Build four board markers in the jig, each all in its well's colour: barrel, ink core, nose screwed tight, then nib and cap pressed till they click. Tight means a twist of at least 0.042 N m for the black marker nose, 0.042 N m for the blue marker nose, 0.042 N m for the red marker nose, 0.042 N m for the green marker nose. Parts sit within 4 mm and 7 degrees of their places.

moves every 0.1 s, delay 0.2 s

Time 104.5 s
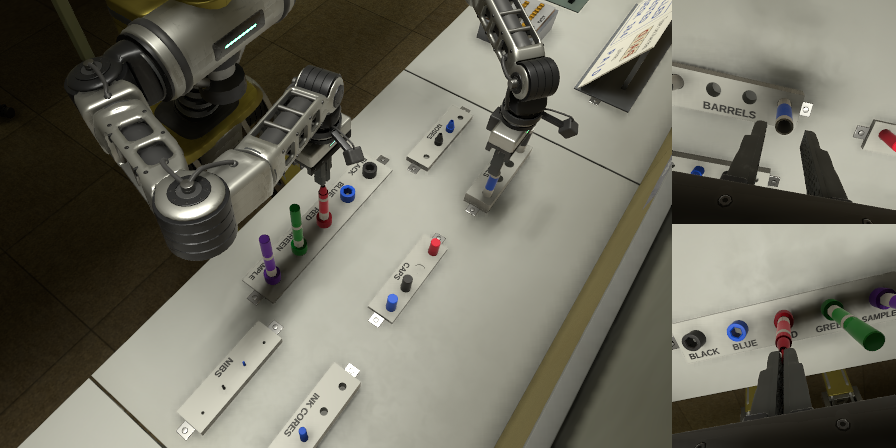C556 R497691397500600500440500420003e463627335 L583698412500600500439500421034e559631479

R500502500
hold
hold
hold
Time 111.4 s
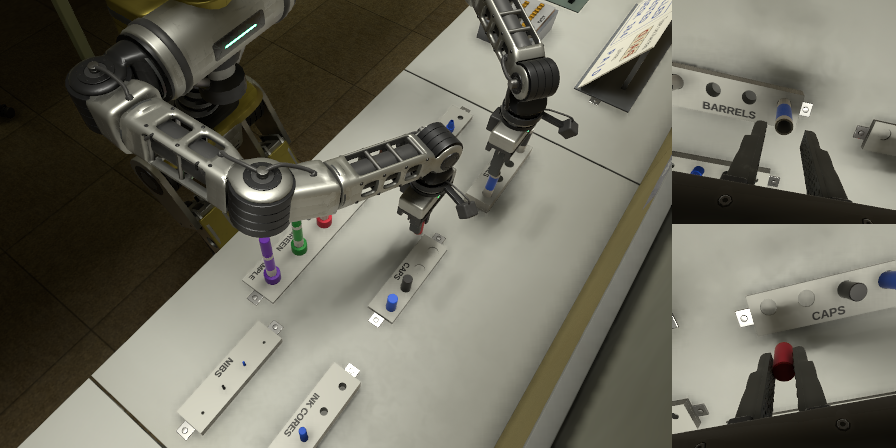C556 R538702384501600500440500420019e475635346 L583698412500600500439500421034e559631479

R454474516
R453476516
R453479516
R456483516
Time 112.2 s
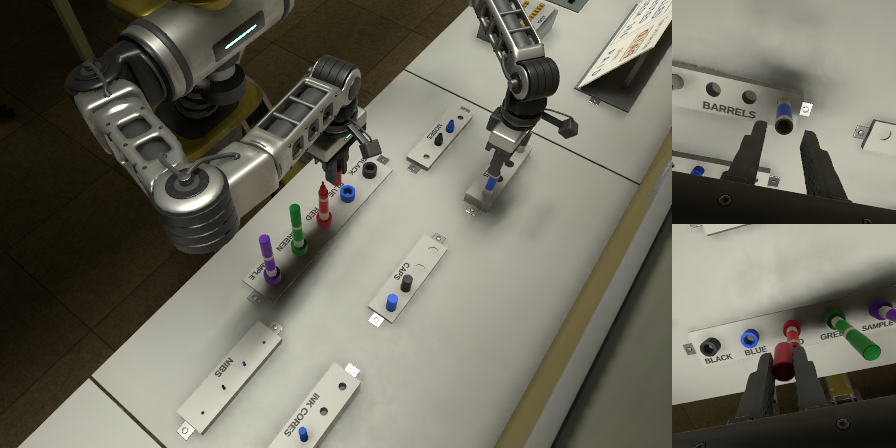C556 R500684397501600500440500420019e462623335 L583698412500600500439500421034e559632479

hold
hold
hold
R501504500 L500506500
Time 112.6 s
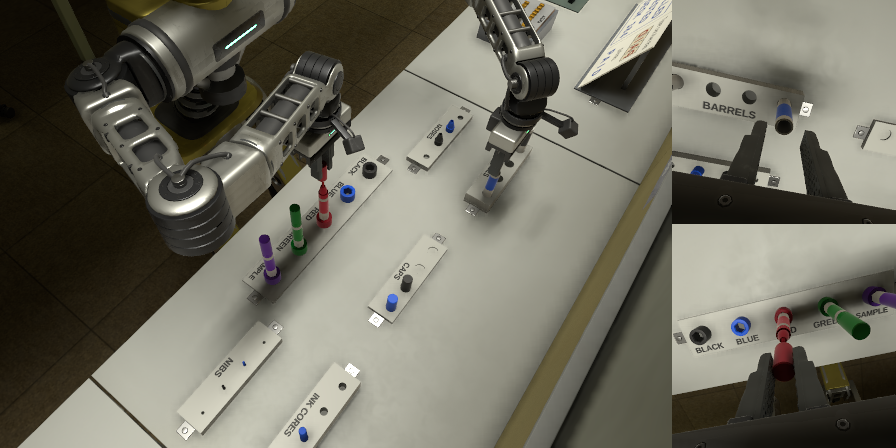C556 R497684398500600500440500420019e462624335 L583698412500600500439500421034e559632479

R501510500 L500512500
R501515500 L500515500
R500517500 L500516500
R500516500e502504501 L500515500
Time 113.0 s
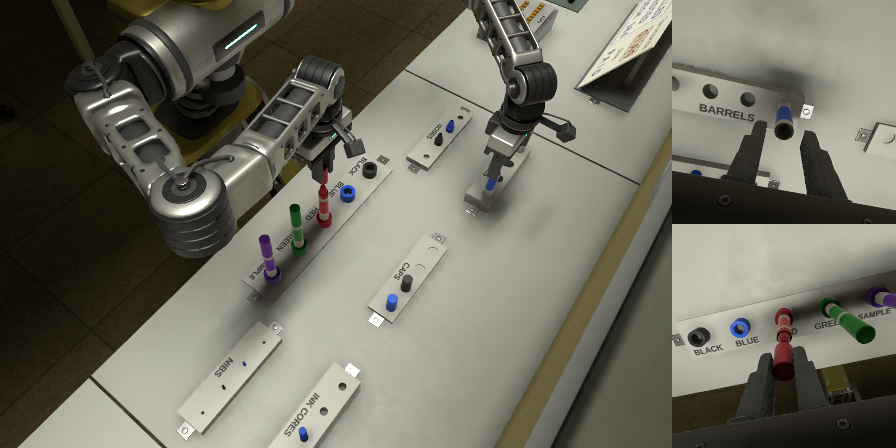C556 R497688397500600500440500420019e462626335 L583702412500600500439500421034e559633479

R500514500e501503500 L500512500
R500511500 L500508501
R500509500 L500504500500500500482
R500507500
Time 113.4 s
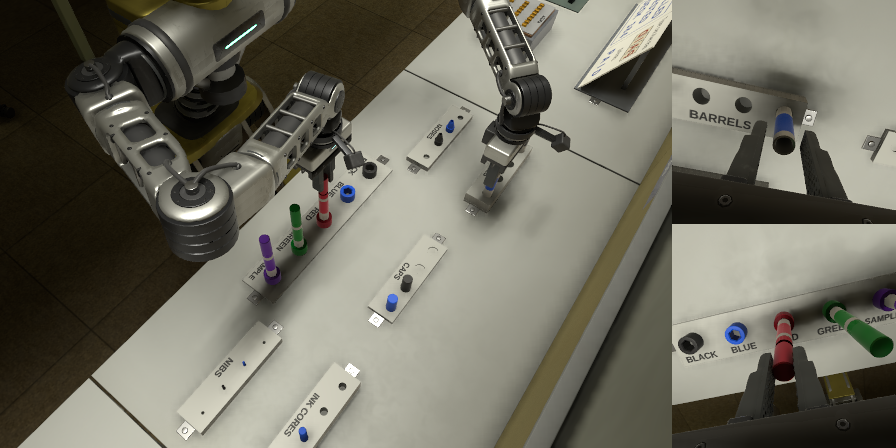C556 R497694397500600500440500420019e463628335 L583708412500600500439500421034e559636478

R500508500
R499509500
hold
hold
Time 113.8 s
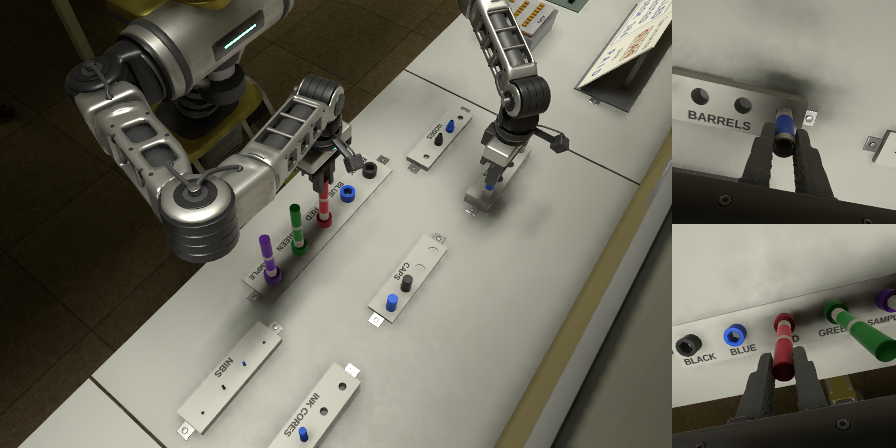C556 R497695398500600500440500420019e463629335 L583708412500600500439500421019e559636478

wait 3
R500504500
R500500500501500500515
R500500500
hold
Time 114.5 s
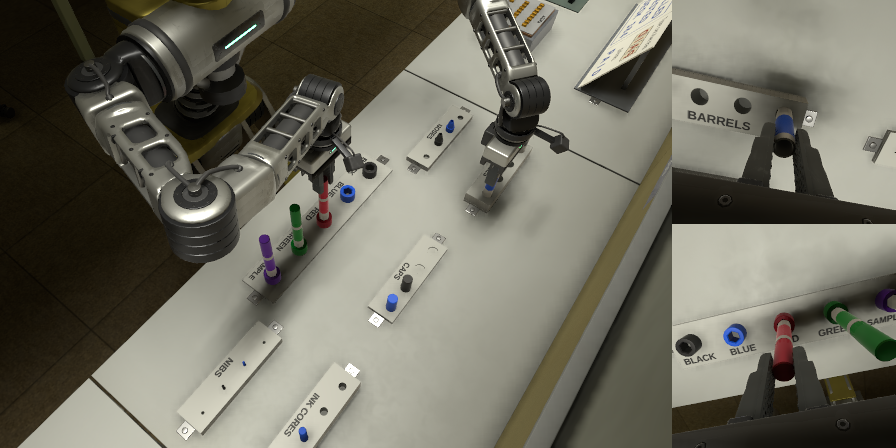C556 R497695398500600500440500420021e463629335 L583708412500600500439500421019e559636478

hold
R500498500
R500495500 L500495500
R500490500 L500489500
R500484500 L500481500
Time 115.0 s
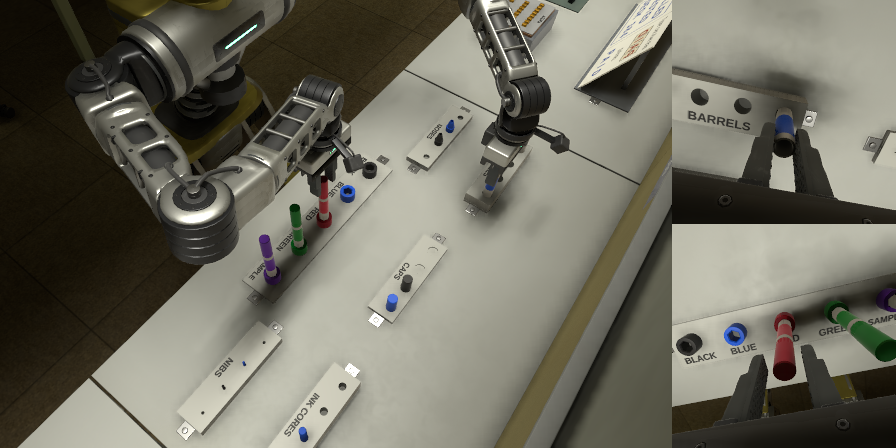C556 R497694398500600500440501420034e463628335 L583708412500600500439500421019e559636478

R500480498 L498477501
R499484490 L490480501
R498490480500501501491 L480486501
R497497467500502501500 L466492500e500491508
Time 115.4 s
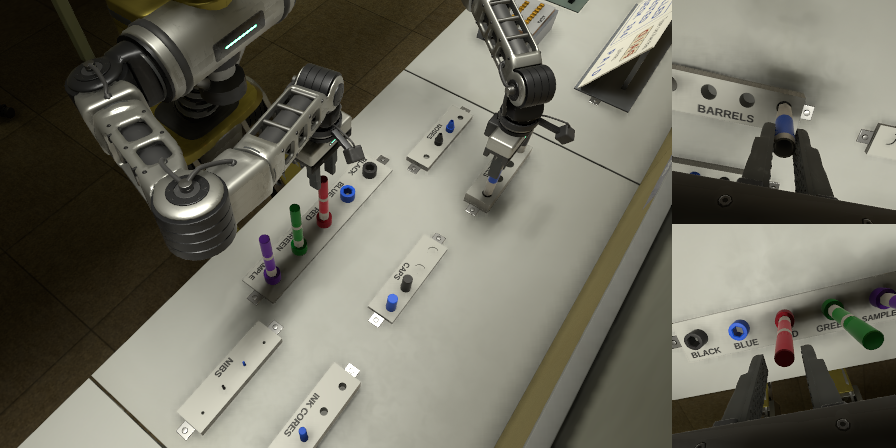C556 R497687397500600500440501420034e461625333 L582699412500600500439500421019e559632480

R497501455500502500500 L454496501e500492508
R496505449500502500500 L448499502e500495507
R496507448499503500500 L447501502e499496502
R496507448499503500500 L448501502
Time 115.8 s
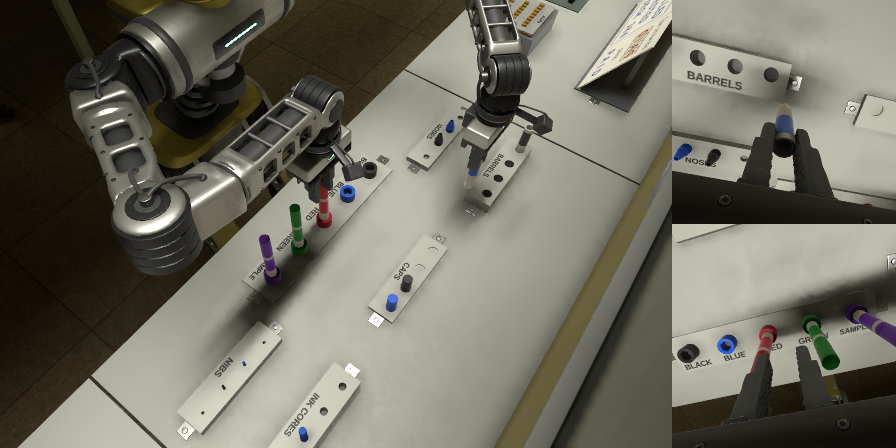C556 R496686381500600501438501422025e446626325 L566696412500600500439500421019e559629483

R496507448500502500500 L447502503
R496508448500502500500e469504493 L447501502
R496509448499503500500e473504495 L446502502
R497508448499503500500e478504497 L447503502
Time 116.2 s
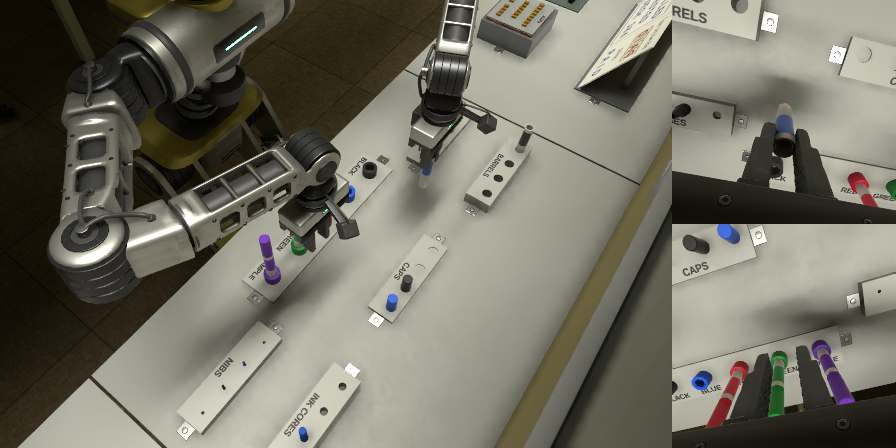C556 R495689358500600501435501424025e431629321 L542697413501600500439500421019e559627481

R496509448499502500500e481505498 L449504502500499501500
R497508448499502500500e486503499 L455503502
R496508449500503500500 L462503502
R496508449500503500500 L473505501
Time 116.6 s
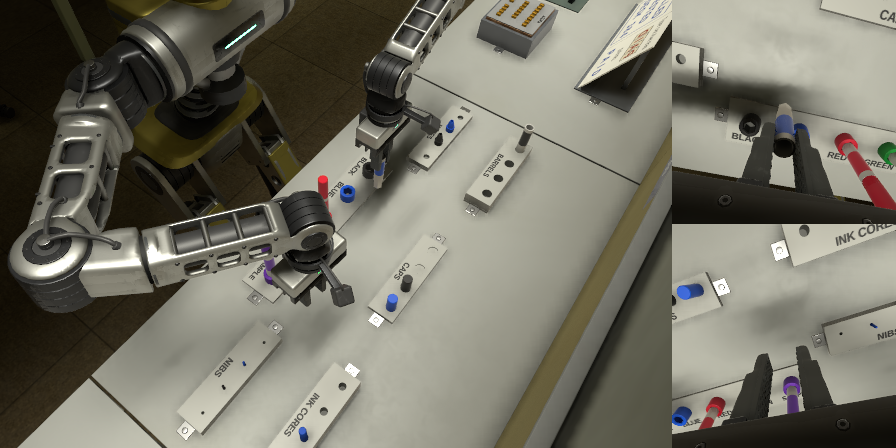C556 R493693335500600500432500427025e423631320 L520698413500600500440500420019e558627471

R496509448499502500500 L483505500
R497509448499502500500 L492503501
R497509450500503500500
R497509456500503500500
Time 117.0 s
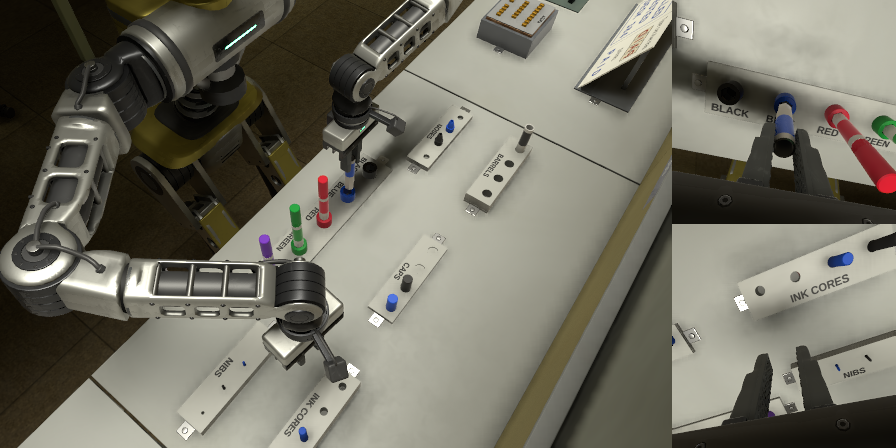C556 R492697312500600500429500429025e421634320 L509699414500600500440500420019e557628465

R498508464499502500500
R499507475
R499506485499501499500
R500503493
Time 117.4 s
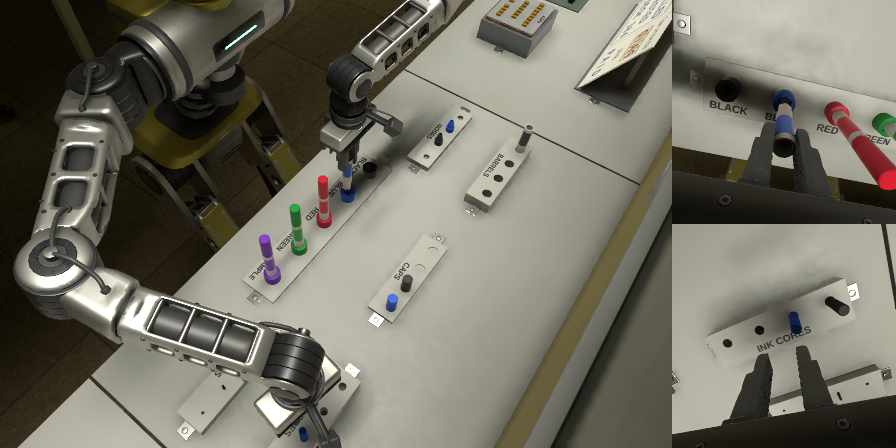C556 R491701294499600501427500432025e425636320 L509700414500600500440500420019e557628465

hold
hold
hold
R500506500 L501504499
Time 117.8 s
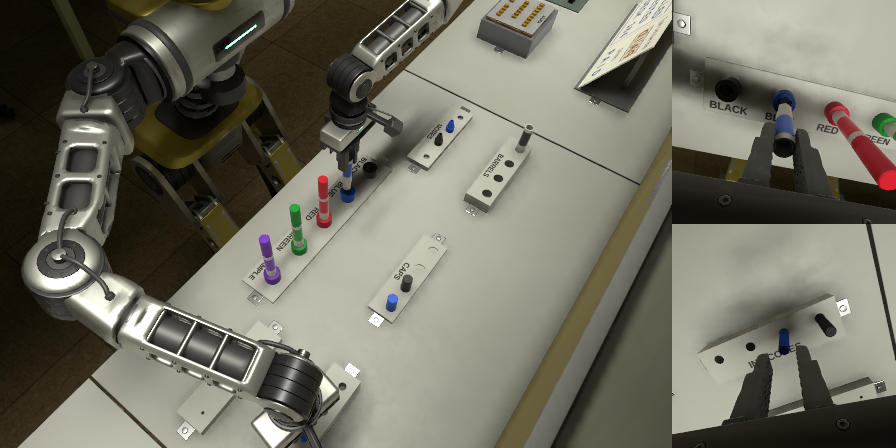C556 R491702291500600500426500433025e425636320 L509700414500600500440500420019e557628465

R500512500 L502508499
R500514500 L502509499
R501512500 L501510499
R500508500 L500512500
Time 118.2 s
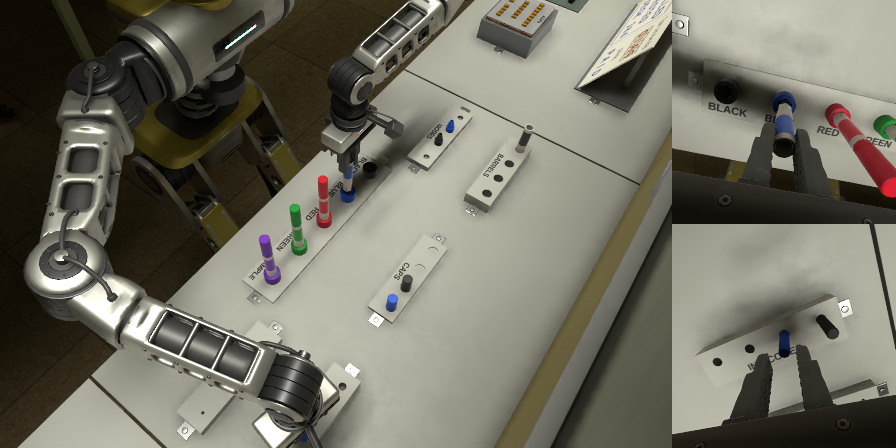C556 R491705291500600500426500433025e426638320 L509702414500600500440500420019e557630465

R500505499500500500484 L500514500
L500511500
L500507500
hold
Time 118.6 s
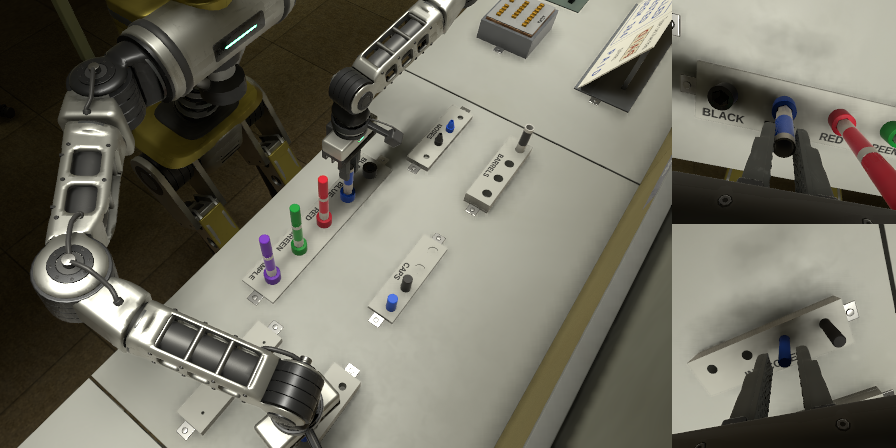C556 R491709291500600500426500433011e427639320 L510707414500600500440500420019e557633464

hold
hold
hold
L500500500
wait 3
L500500500500500500515
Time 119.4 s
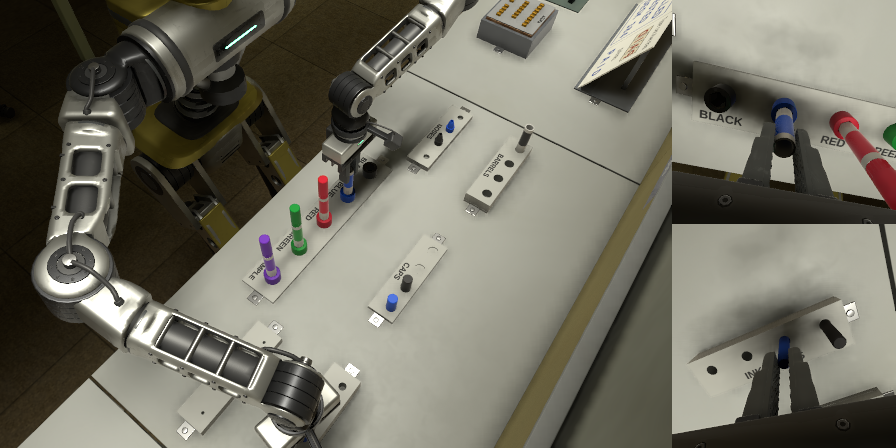C556 R491709291500600500426500433011e427639320 L510708414500600500440500420019e557633464

hold
hold
hold
R500498500 L500498500
R500492500 L500495500
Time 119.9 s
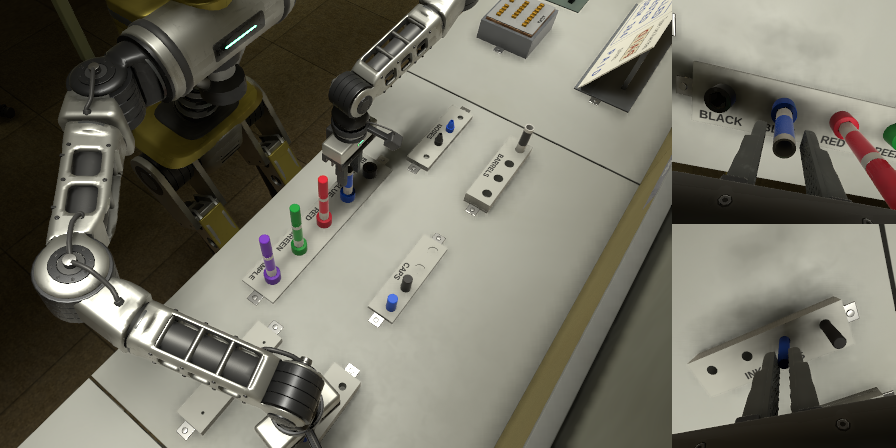C556 R491709291500600500426500433011e427639320 L510708414500600500440500420034e557633464

R500485500 L500489500
R500478501 L500482500
R500476504 L503480502500499500500
R502480513 L510485508500497500500
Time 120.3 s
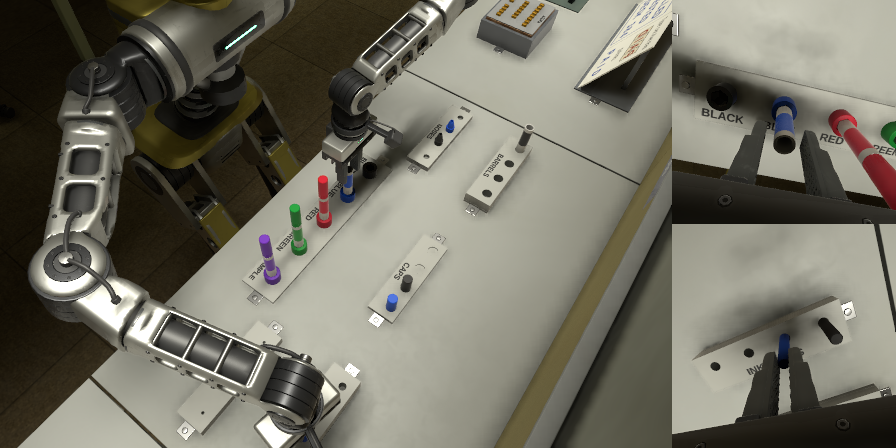C556 R491704291500600500426500433011e426637320 L510704413500600500440500420034e557630465

R504485526500499501500 L520492515500494500497
R507487539500498501500 L532499524500490500500
R508487548500498500500 L539504530500488500500
R509489552501498500500 L543507532500487499500
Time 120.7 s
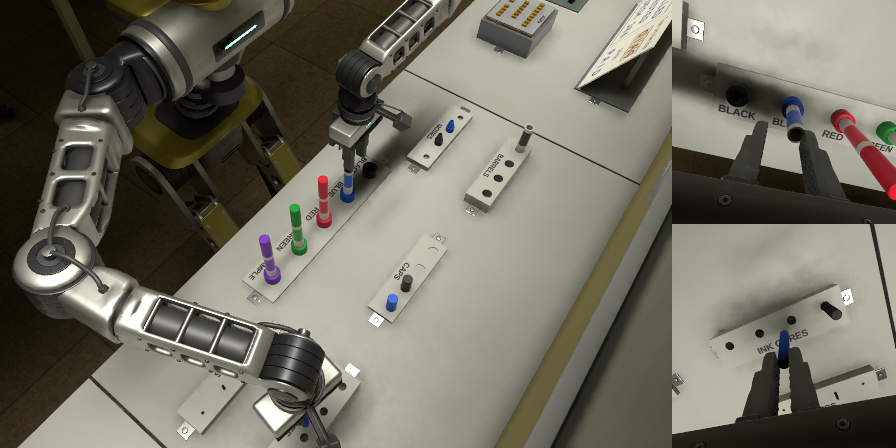C556 R492696299500600500427500432011e423634320 L516699418500600500445500416031e559628478

R509491553501498500500 L543509533500487499500e495502553
R510492554500498500500 L543510533501487500500
R509491553500498500500e511493501 L544509532500487500500
R509492553501498500500e516492502 L544510533500486500500
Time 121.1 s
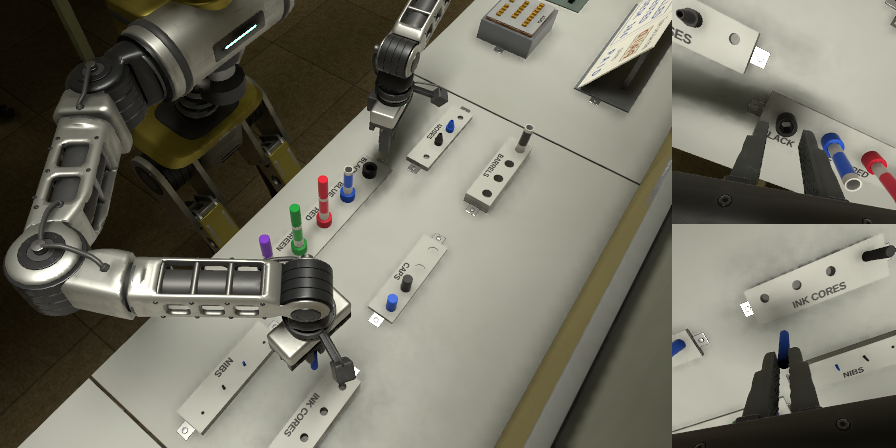C556 R496691322500600500429500430011e424632320 L534702433500600500463500407031e557630502

R509492553501498500500e520493503 L543510533500486500500
R509493554501497500500e526494505 L543511532501487499500
R509492554 L541510531501487499500
R510492553501498500500 L536510528500487500500
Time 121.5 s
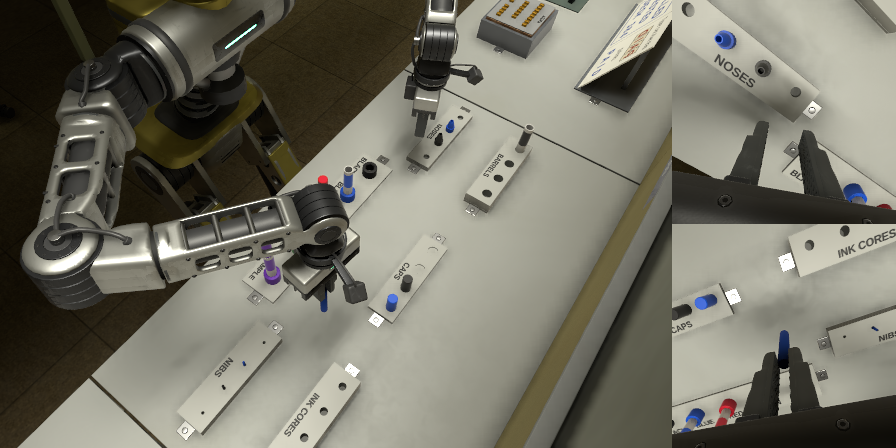C556 R499687345500600500431500427011e433628321 L553706448500600499483499401031e550633519

R510492553500497500500 L529509522500488500500
R509493553500497500500 L520508514500491499500
R509493553 L511506508500494499500
R509493554501498500500e539492521 L504503503
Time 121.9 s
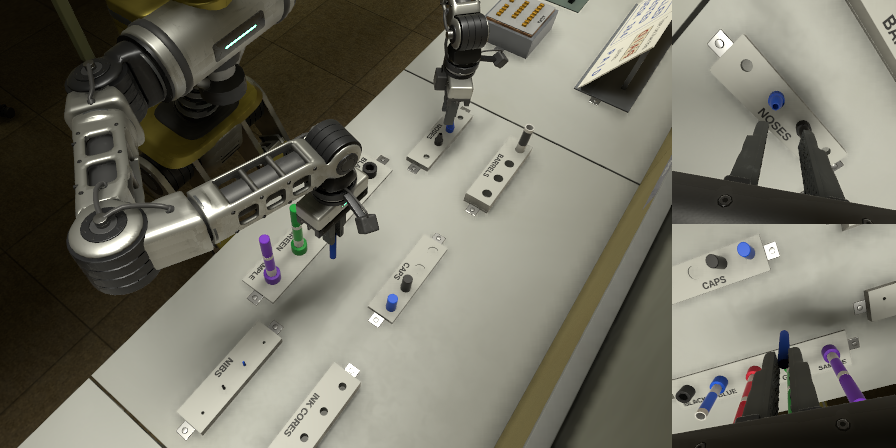C556 R503684369500600499434500425011e448626326 L568711459500600500501500400031e547635525

R509493553501497500500e538491524 L501501501
R509493553e538490529
R509494551500498500500
R508495545500498500500
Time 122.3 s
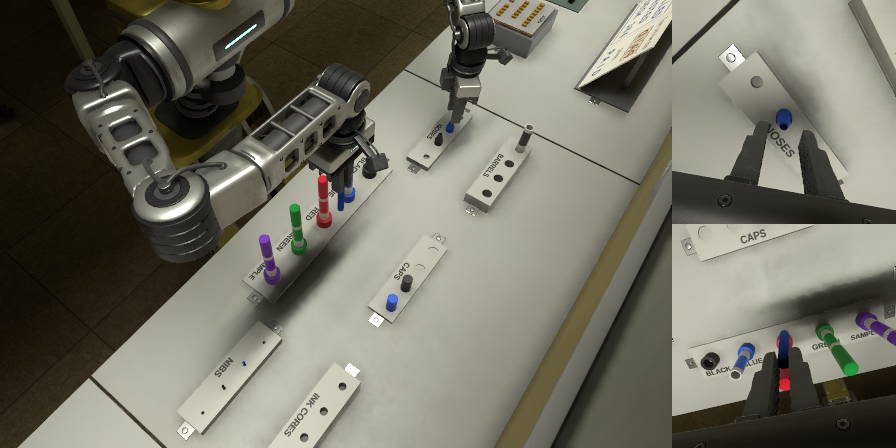C556 R507681393500600500437500423011e465622337 L569712460500600500505500400031e546635525

R506497536501498500500
R504500525501498500500
R503501515
R501501506
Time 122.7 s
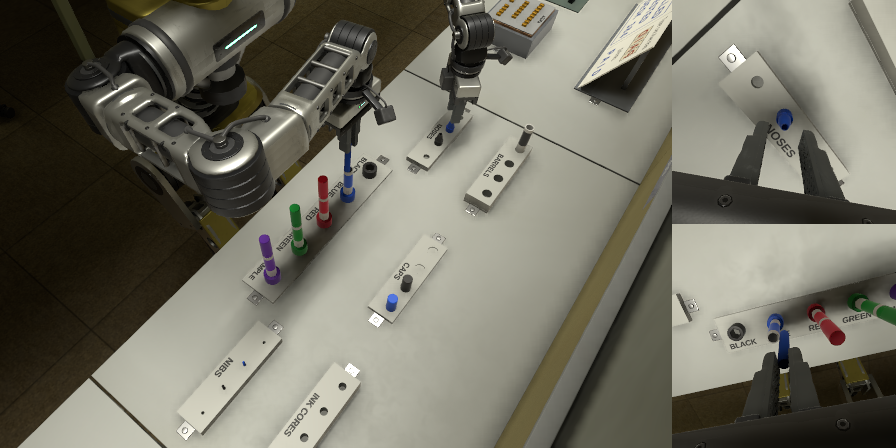C556 R509679411499600500439500421011e475620348 L569712460500600500505500400031e546635525

hold
hold
hold
R501504499 L500506500
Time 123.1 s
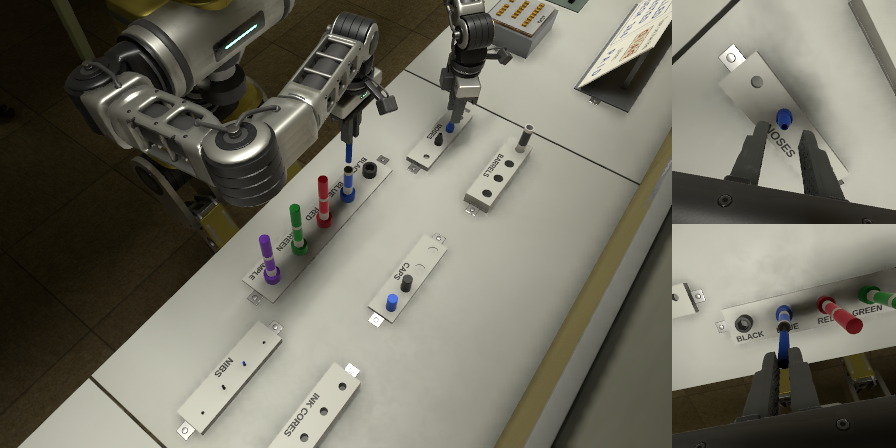C556 R510679414499600500439500420011e476621350 L569712460500600500505500400031e546635525

R501509499 L500512499
R501511499 L500517499
R500512500 L501519500
R500512500 L500518501
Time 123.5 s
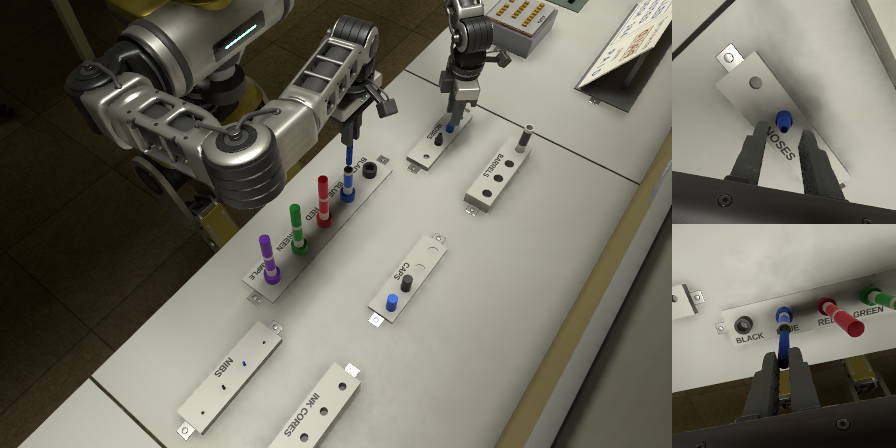C556 R510682413500600500439500420011e477622349 L569715460500600500505500400031e547636524

R500511500 L500513500
R499516500 L500508500
R499522500 L500504500500500500484
R500524500
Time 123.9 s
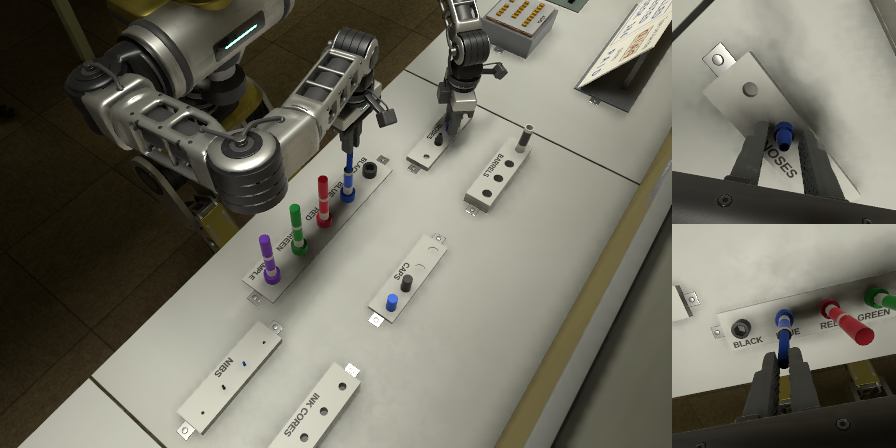C556 R510687413500600500439500420011e477625349 L569722460500600500505500400031e548638523

R500524500
R500521500
R500517500
R500511500
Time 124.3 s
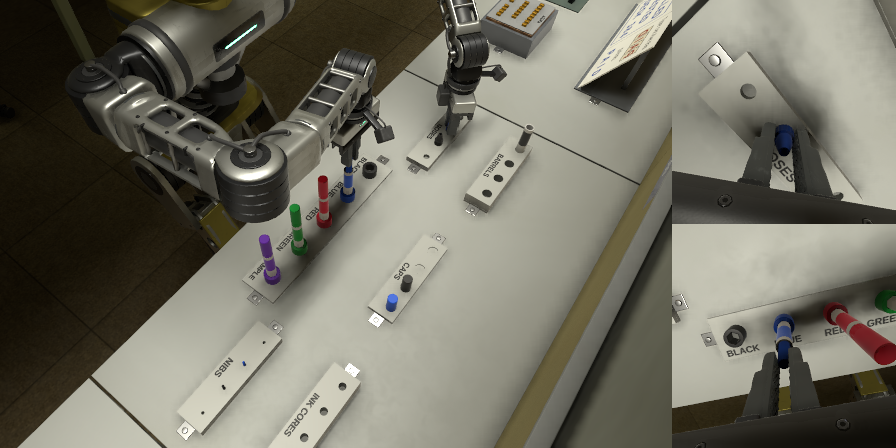C556 R510698413499600500439500420011e478631350 L569723460500600500505500400018e548638522

R500506500
hold
hold
hold
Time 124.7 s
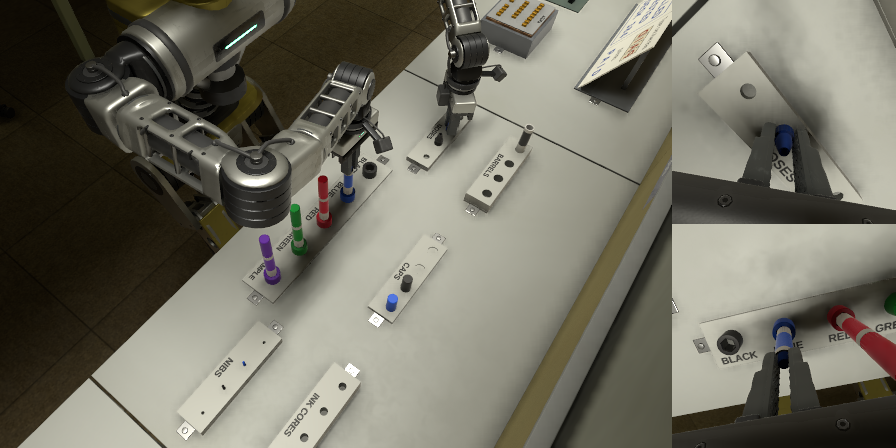C556 R510702413500600500439500420011e478633350 L569723460500600500505500400018e548638523

R500500500500500500514
hold
hold
hold
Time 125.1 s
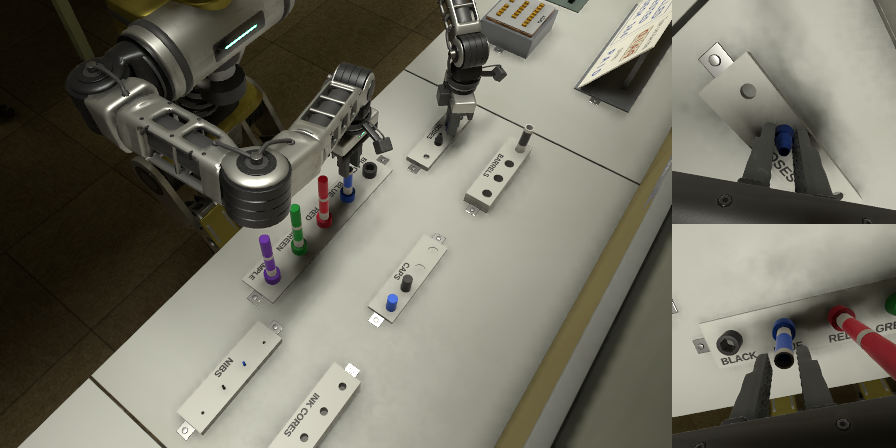C556 R510702413500600500439500420025e478633350 L569723460500600500505500400018e548638523

R500495500 L500499500
R500487500 L500496500
R500484495 L500491500
R502486486 L500487500
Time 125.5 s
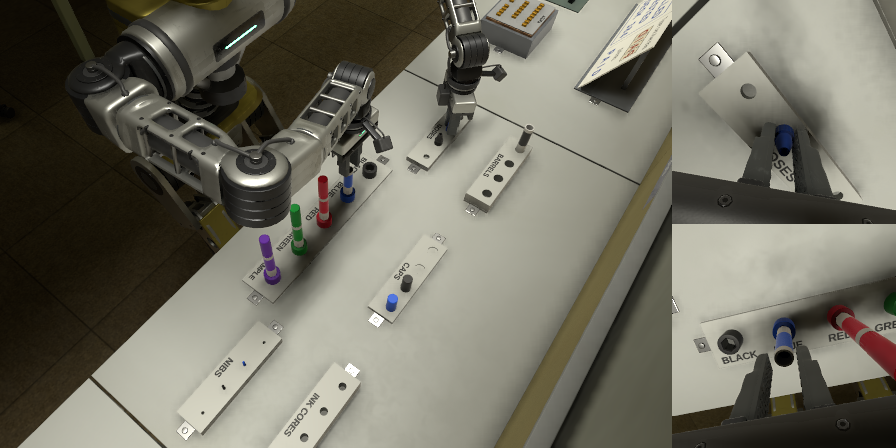C556 R510699413500600500439500420025e478631350 L570722460500600500505500400018e548638523

R501490473 L499485499500498500500
R497495460 L498484498500495500500
R491499452500500500491 L494483495500490500500
R485501451 L488482491501485500500
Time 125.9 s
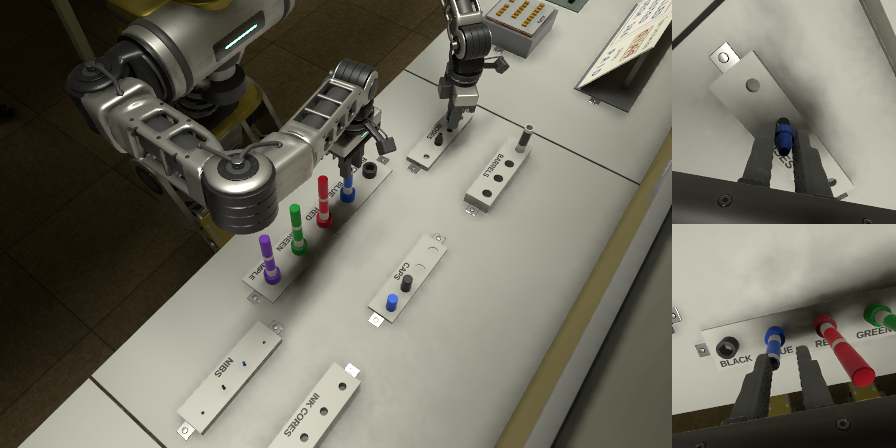C556 R510695402500600500439500420025e471629342 L569716460500600500508500400018e547637524

R480503452e459498471 L483483487500482500500e502493494
R476505453e456498474 L479486484500481501500
R474507455 L476488483500481501500
R472508457 L475490482500481500500
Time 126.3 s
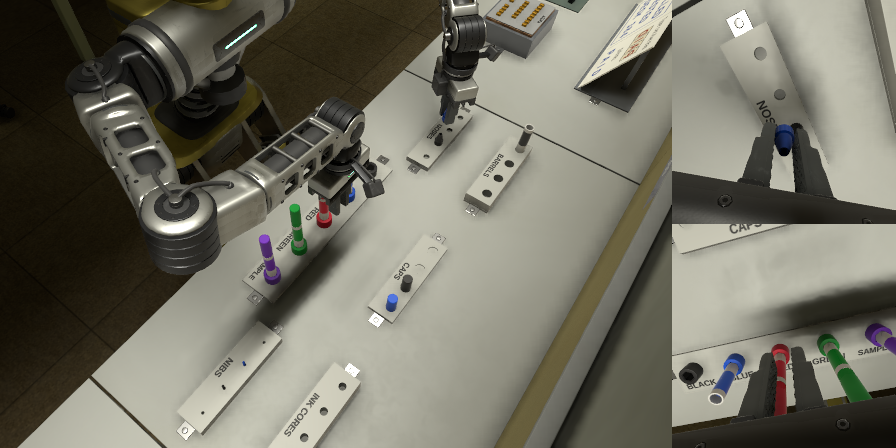C556 R502696381500600501439500420016e453629328 L562708454500600500533500406018e548634522

R470508458 L475492482500481500500
R469509458 L475493481500481500500
R469510459 L475493481500480500500
R468511460 L475493481500480500500
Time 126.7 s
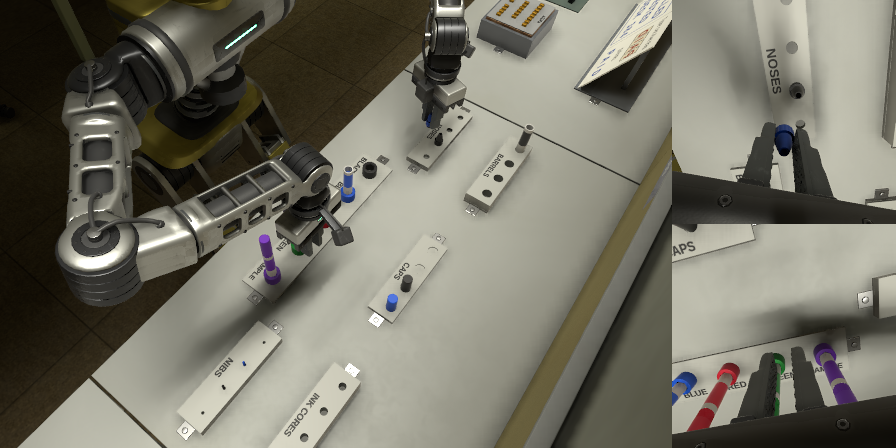C556 R489700361500600501439501420016e431631321 L551705446500600500559500419018e552633516

R468512459e452503500 L475494482500481501500e508495477
R469513459 L475495482499481501500e507493475
R471513459 L475495481499480500500e507495473
R472514459 L475494481500480500500
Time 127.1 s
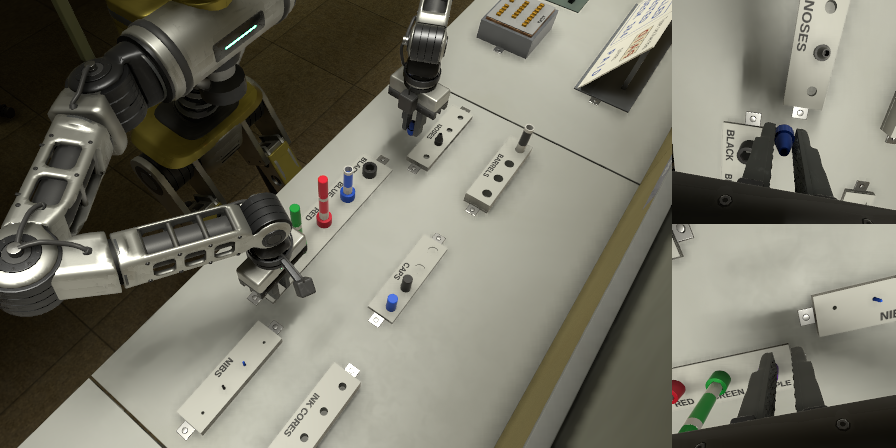C556 R476705343500600501440501420016e409634320 L541702438500600500580500440018e556631506

R476515461 L475494481500481500500
R481515465 L475495481500481500500
R488512473 L475495481500481500500
R494510482 L475495481500481501500
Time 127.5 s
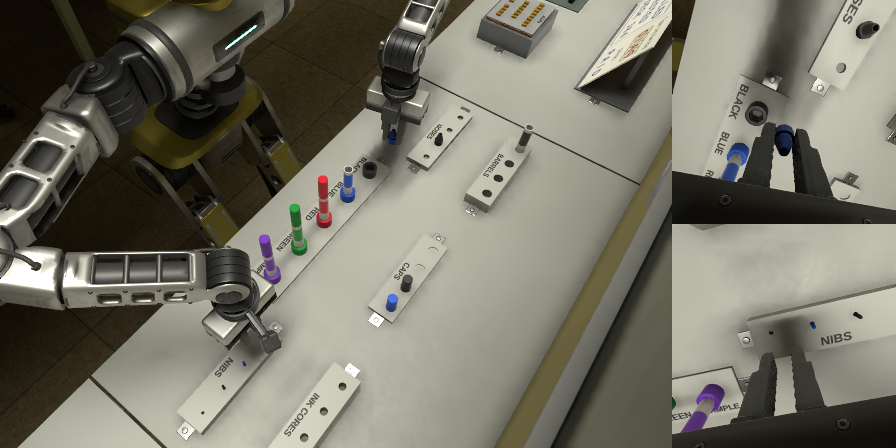C556 R465711326500600501439500420016e396636323 L529699429500600500594500465018e559630493

R497507490 L475495482500480501500
L476495482499480500500
L478496483499481500500
L480497485500481500500e497495473
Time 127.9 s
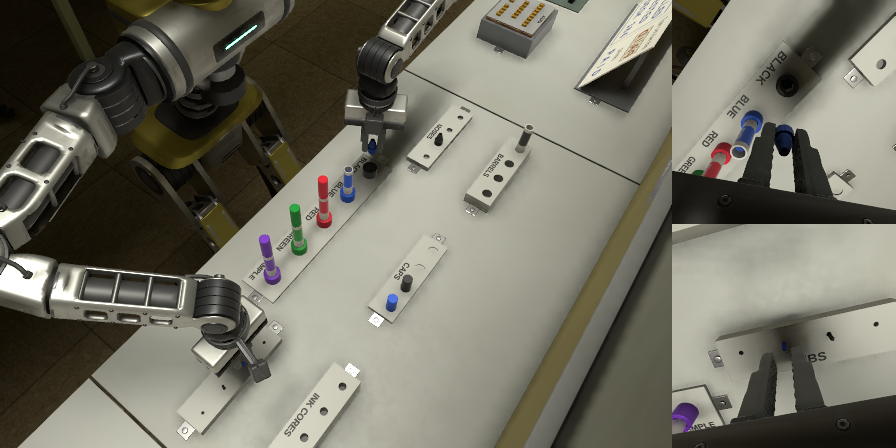C556 R463714321500600501440500420016e395637323 L519697421500600500600500494018e559629479

L483497487500480500500
L486498489500480500500
L490500493500483500500
L494501495500488500500
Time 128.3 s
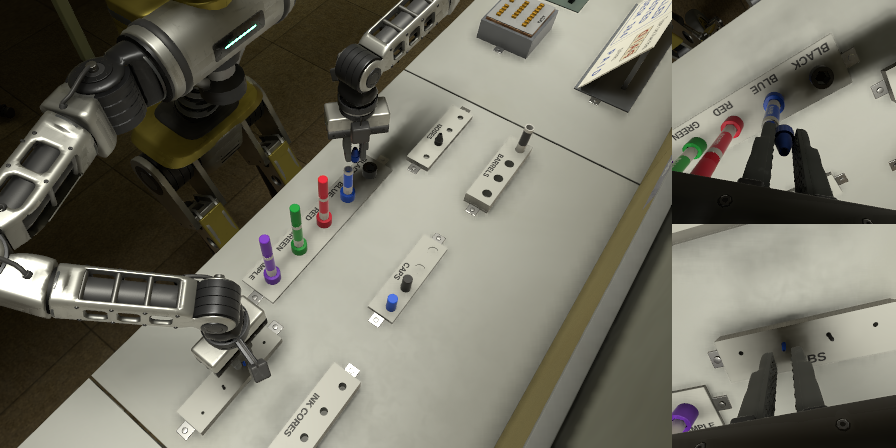C556 R464714321500600500439500420016e395637323 L511696415500600500597500524018e558627468

L497501497500493500500
hold
hold
hold
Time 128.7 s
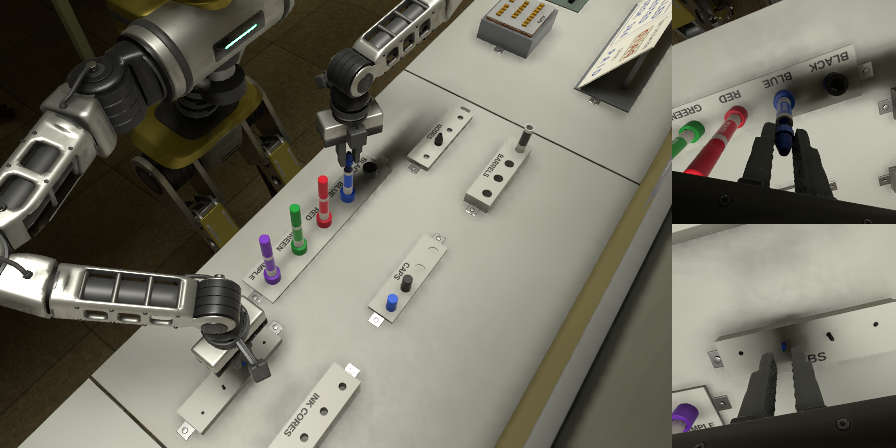C556 R464714321500600500439500420016e395637323 L509696413500600500594500535018e557628466

R500506500 L500504500
R500512500 L500508500
R500515500 L500509500
R500515500 L500507500
R500511500 L500506500
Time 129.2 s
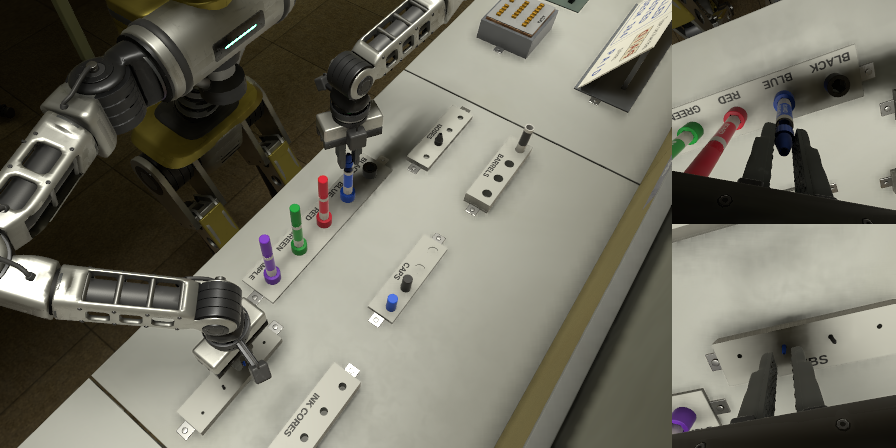C556 R464718321500600500439500420016e397638323 L509698413500600500594500535018e557629465

R500505500 L500505500
R500501500
hold
R500500500500500500484
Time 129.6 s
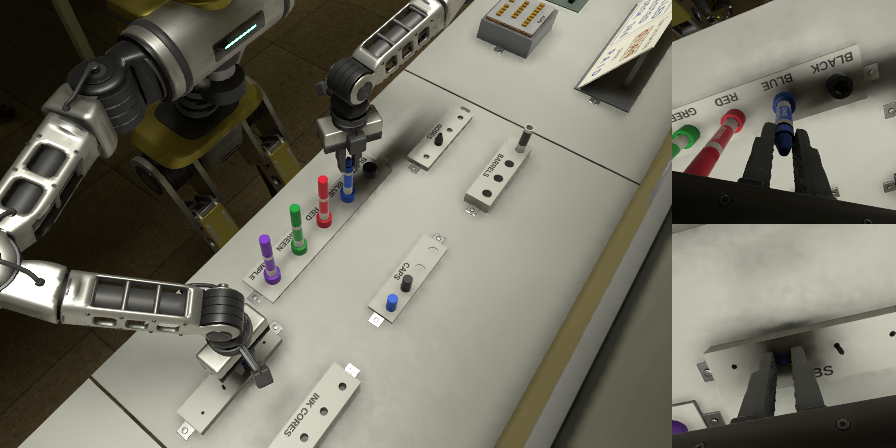C556 R464722321500600500439500420016e397638323 L509700414500600500594500535018e557630465

hold
hold
hold
hold
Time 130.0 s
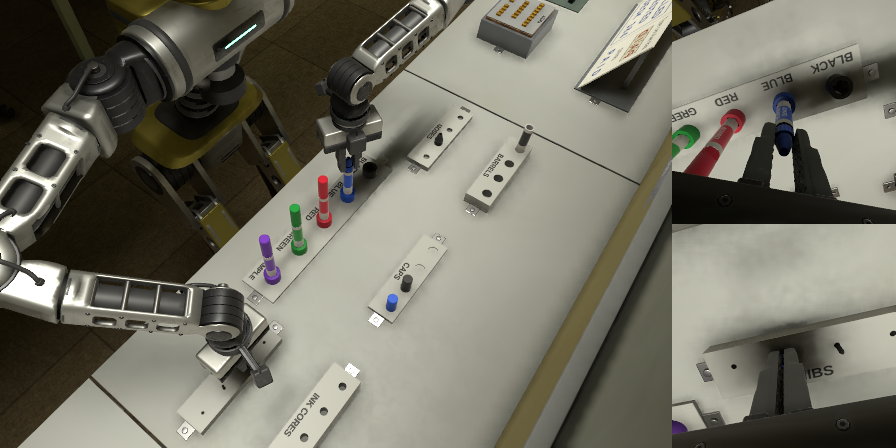C556 R464722321500600500439500420003e397638323 L509700414500600500594500535018e557630465

hold
L500502500500510500500
L500502500500523500500
L500502500500537500500e501498501
L500502500500548501500
L500502500500554500500
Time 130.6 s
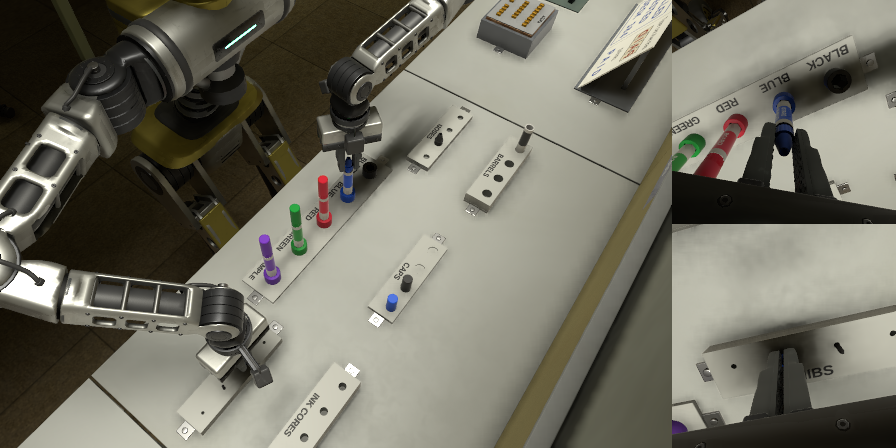C556 R464722321500600500439500420003e397638323 L509700413500600500599500513018e557630465

L500502500500555500500
L500502500500555500500e500497500
L500502500500554501500
L500502500500554500500
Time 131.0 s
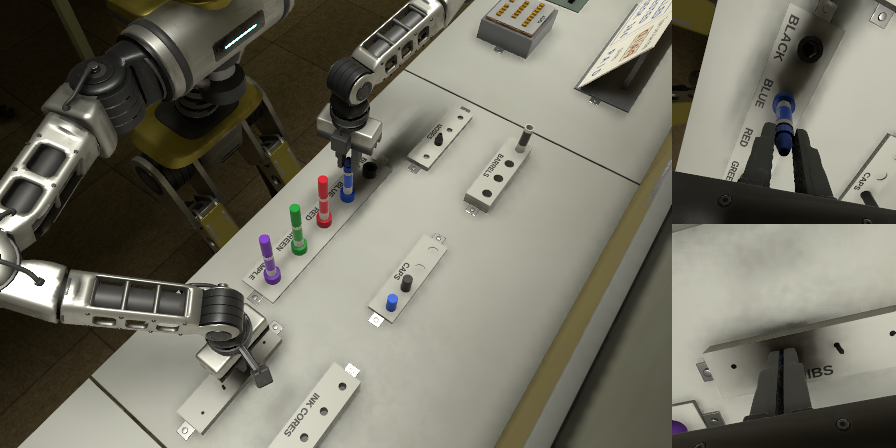C556 R464722321500600500439500420003e397638323 L509700413500600500578500438018e557629465

L500502500500554500500
L500502500500555500500e500498500
L500502500500555500500
L500502500500555500500
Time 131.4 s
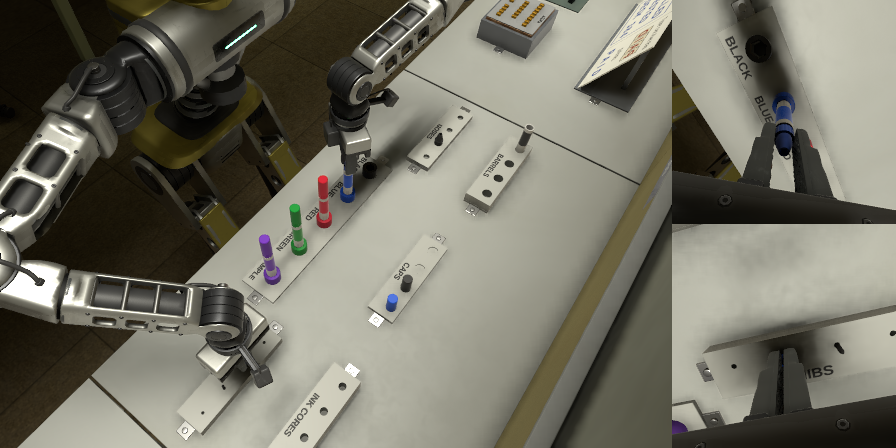C556 R464721321500600500439500420003e397638323 L509700413500600500509500400018e557628465

L500502500500555500500
L500502500500554500500e500498500
L500502500500554500500
L500502500500555500500
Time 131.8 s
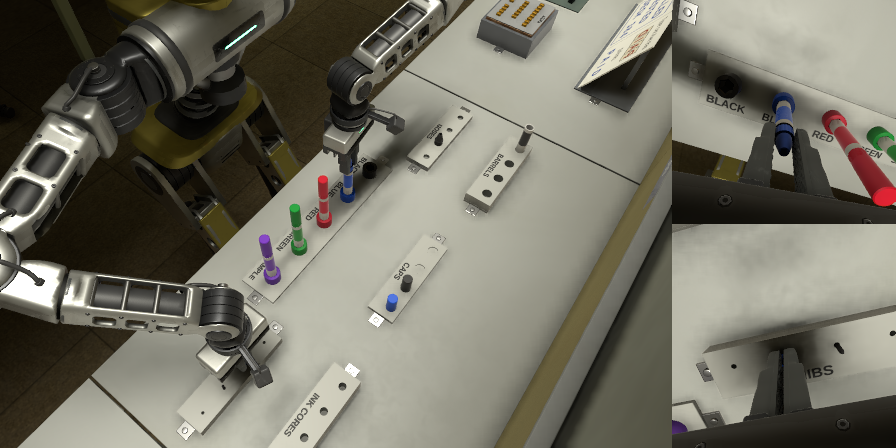C556 R464721321500600500439500420003e397638323 L509701413500600500433500425018e557628465

L500502500500555500500
L500502500500554500500e500498500
L500502500500552500500
L500502500500543500500
